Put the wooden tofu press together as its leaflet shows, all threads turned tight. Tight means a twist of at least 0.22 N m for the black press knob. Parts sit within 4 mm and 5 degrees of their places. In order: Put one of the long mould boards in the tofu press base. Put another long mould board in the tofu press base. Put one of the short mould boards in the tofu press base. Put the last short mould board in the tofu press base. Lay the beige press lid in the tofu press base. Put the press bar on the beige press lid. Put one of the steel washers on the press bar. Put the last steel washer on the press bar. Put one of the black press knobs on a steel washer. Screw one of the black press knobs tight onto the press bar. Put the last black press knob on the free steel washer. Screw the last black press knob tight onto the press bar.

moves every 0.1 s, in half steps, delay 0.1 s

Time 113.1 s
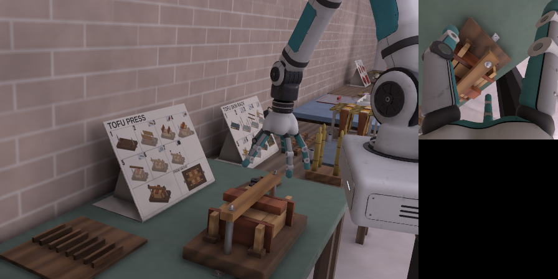C515 R554596549500600500578500438158t500410647i610464631m553572647r448572647l392465633e581451495

Rt500501500m500501500
R500490500t500508500i502499498m498498500r502497500
R500478503500496500500t500511500m495495500r505494500
R498470511500486500500t500512500m494492500r506492500
R499468523500476500500t500510500m494491500r506491500
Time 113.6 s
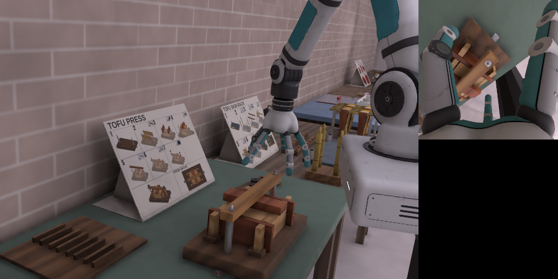C515 R554594550500600500579500439154t500416647i611464631m551570647r449569647l392465633e582451493

R497472537500462500500t500507500m494491500r506491500
R494482546500448500500t500505500m494491500r507491500
R493492555500440500500t500504500m493491500r507491500
R495502561500436500500t500505500m493491500r507491500
R493510562500434500500t500506500m493491500r507491500
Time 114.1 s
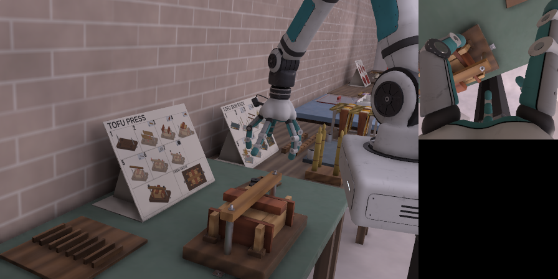C515 R552588560500600500597500475124t500428647i611464631m541556647r459556647l392465633e582452496

R492516560500434500500t500507500m494491500r507490500
R493520562502434499500t500508500m493491500r507490500
R495526561503434500500t500508500m493491500r507490500
R493530559501432502500t500509500m493491500r507490500
R493534559500432500500t500508500m493490500r507490500
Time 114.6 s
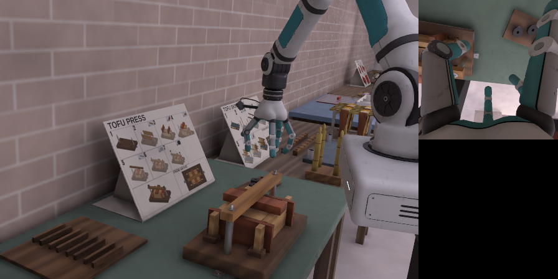C515 R550593578500600500593500536095t500438647i611464631m531543647r469542647l392465633e579460509

R493540562500434500500t500509500m493490500r507490500
R493548562501434502500t500509500m493490500r507490500
R493558559503434500500t500511500m493490500r507491500
R494566556503436500500t500511500m496495500r503496500
R494574549501444502500t500511500m496495500r503496500
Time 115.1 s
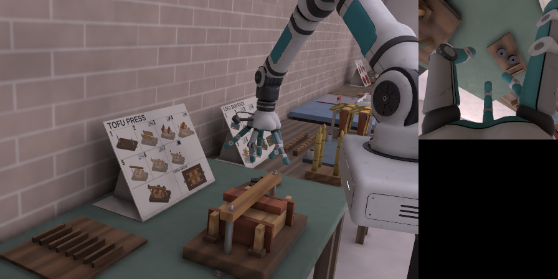C515 R548608596500600500548500588060t500454647i611464631m520528647r480527647l391465633e574479526

R495580538501456502500t500511500
R498572524503470500500t500508500m499498500r501499500
R500552510503484500500t500504498i501500499m497496498r503496498l497498497
R501530502t500502500i502500498m500499500r500499500l496498496
Rt500501500m500499500
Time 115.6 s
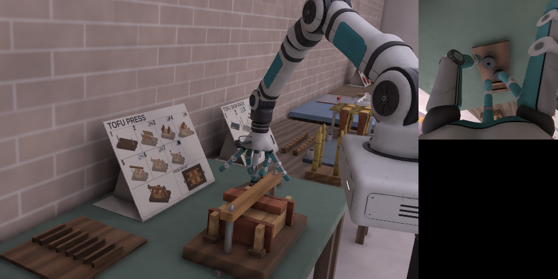C515 R547626604500600500519500598045t500467646i610464631m517524646r483523646l391465633e572494534

R502500499t500504499i502500498m499498499r501499499l497499497
Rt500501500i503499497m500501500r500501500l497499497
Rm500500499r501500500
R502502499t500503499i502499498m498498499r501498499l498499498
R503510498t500507498i499500501m496495498r504495498l501500500
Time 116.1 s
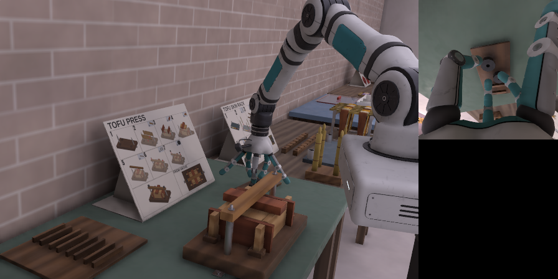C515 R547627604500600500519500598043t500469646i610465632m517523646r483523646l391464632e572494535

R503520498t500510496i496501504m495493497r505493497l504501503
R502528499t500498501i504499496m502503501r498503501l496499496
R502528499t500497502i504499496m501501502r499502502
R502518499t500499503i505498495m500500502r500500502
R502510496t500507501r501498501
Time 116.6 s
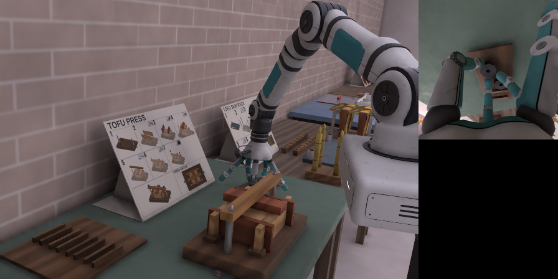C515 R547634605500600500519500598038t500472646i611464631m515521646r484522646l392465634e572499537

Rt500504500m498496500r502496500
Rt500505500m498497500r503496500
Rt500502499m499498499r501498499
Rt500507496i496501504m496495497r503496497l499500499
Rt500512494i494502505m494491495r505493495l502501502
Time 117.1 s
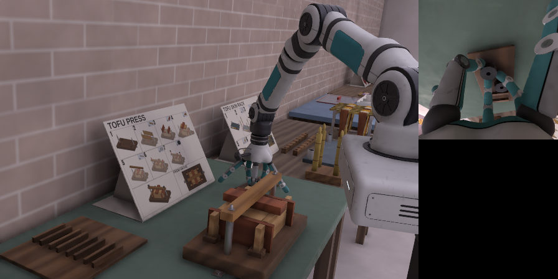C515 R547635604500600500519500598030t500477647i613463629m514519647r487518646l391464633e571499537

Rt500512493i494502505m494491494r506493495l505502504
Rt500508497i494502505m496493497r503496498l505502504
Rt500507497i494502505l505502504
R500496497i494502505m496493497l506502504
Ri494502504
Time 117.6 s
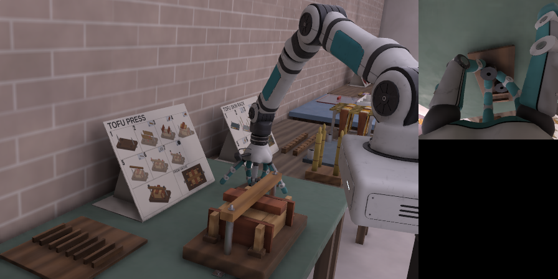C515 R547635604500600500519500598028t500478646i604466637m513519646r487517645l397467638e571499537

Ri494502504l503501502
Ri494502504l503501502
Ri494502504l504501502
R502494499l503501502
R502482499
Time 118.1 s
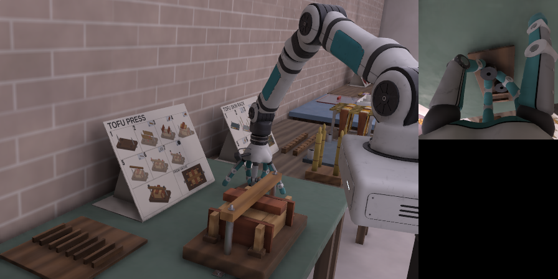C515 R547634604500600500519500598028t500478646i596468642m513519646r487517645l403469642e571499537

R502466496m496492496l502501501
R500448490500494500500l501500500
R499434481500484500500
R493428460500466500500l502500500
R488428442499448498500l503501501
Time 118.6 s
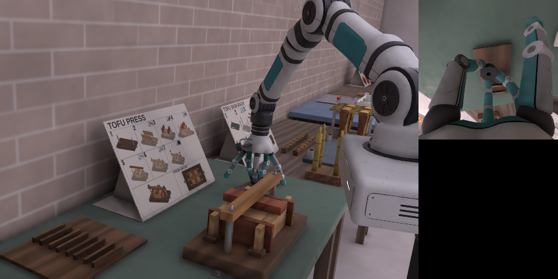C515 R547622602500600500511500599028t500478646i593469644m513519646r487517645l406469643e572487531

R484436430499436498500t500508496l504501502
R485444425500432500500t500509495m495491495r504495497l503501502
R485450422500430500500t500511495m494490495r505494497
R485456422499430498500m494489494r505493497
R484460423497430500500t500511495
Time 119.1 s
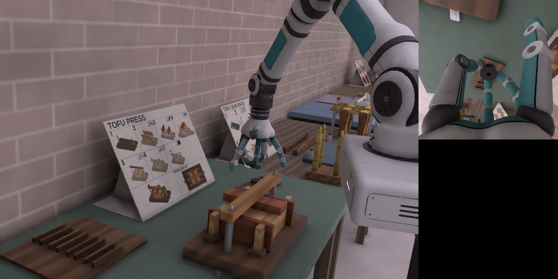C515 R542607582500600501451499587028t500478646i593469644m513519646r488517645l410471645e572469516

R484464423497430500500
R485466422500430500500
R485468422500430500500
R485470425498430501500
R485472425497430500500
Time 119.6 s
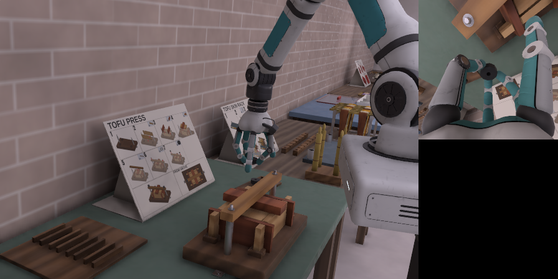C515 R538598561500600501407500538027t500478646i593469644m513518646r488517646l411471645e573458502

R485474425499430498500
R484474423500430500500
R485476422500430500500
R486478423500432500500
R485480425497432500500
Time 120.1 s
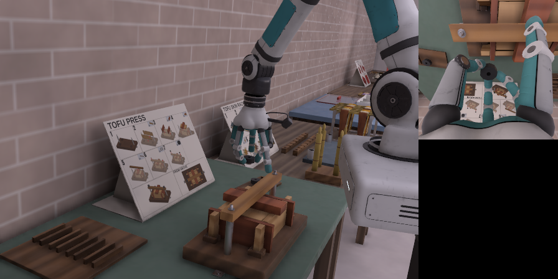C515 R533592543500600501402500478027t500478646i593469644m513518646r488517646l411471645e574451490

R485480425497430500500
R485482425498430501500
R485484425500430500500
R485488425500430500500
R485490425498430501500
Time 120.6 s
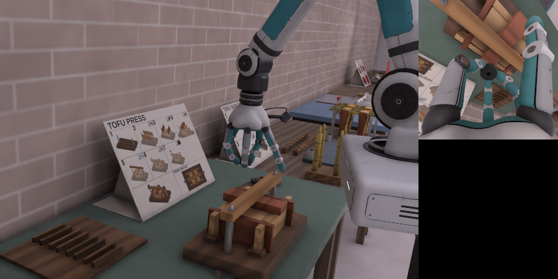C515 R528587520500600501442501419027t500478646i593469644m513518646r488517646l411471645e578446475

R486492426497430500500
R486492426497430500500
R485496425498430501500
R485502425498432501500
R484508427500432500500
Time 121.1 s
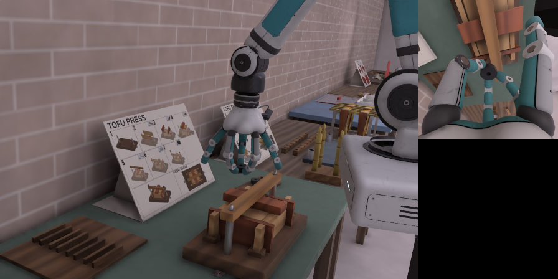C515 R524585501500600500499500400027t500478646i593469644m513518646r488517646l411471645e581444469

R485514432500434500500
R488522442498446501500
R492532454497458500500
R496536474497474500500
R499534488498488501500
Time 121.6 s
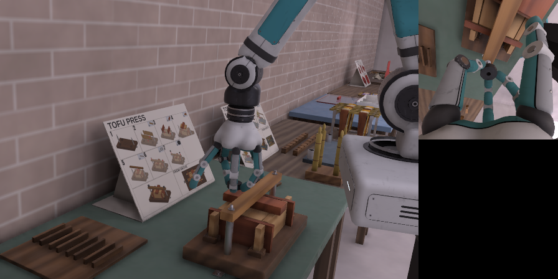C515 R520592483501600501554500416027t500478646i593469644m513518646r488517646l411471645e574446466

R500522497t500509496m495490495r503495498
Rt500507496m496491495r502497498
R503498500
Rm496492496
hold
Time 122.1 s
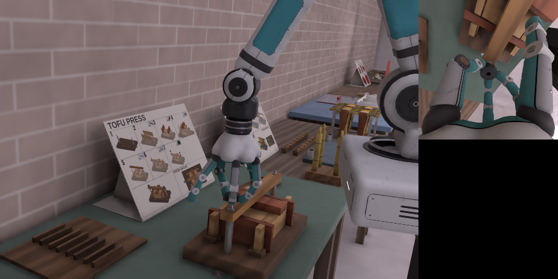C515 R520596482500600500556500417028t500477646i593469644m513518646r488517646l411471645e571446467

hold
R502500503
R501500504
hold
hold
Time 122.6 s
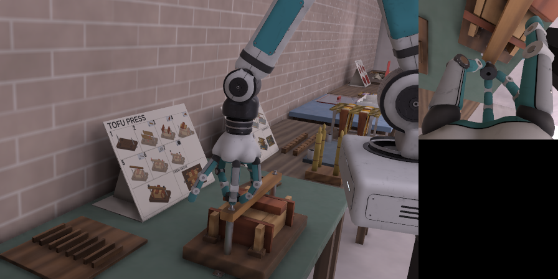C515 R520596482500600500556500417028t500477646i593469644m513518646r488517646l411471645e571447467

hold
R503502500
R503506500
R503506500500496500500
R503506500500492500500
R503504500500486500500
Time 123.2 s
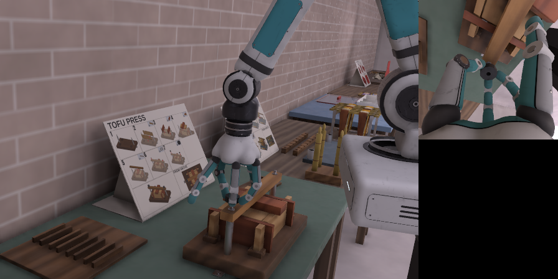C515 R520597482500600500557500418028t500477646i593469644m513518646r488517646l411471645e570447467

R501502502500478500500
R501502502500470500500
R503502500500468500500r501497499
R503502500500470500500t501509496
R503502500500472500500t501510495m495491495r502496498
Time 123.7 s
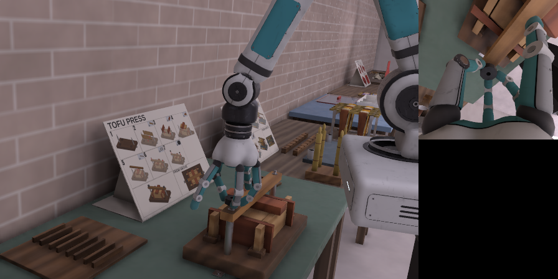C515 R520598482500600500575500434028t500477646i593469644m513518646r487517646l411471645e569448468

R501502502498474501500t501511495m495490494r503494497
R503504500498478501500t501510496m495490495r503495498
R503504500500486500500t501508497m496492496r502497499
hold
R503502500500498500500t501509495m496491495r503497498
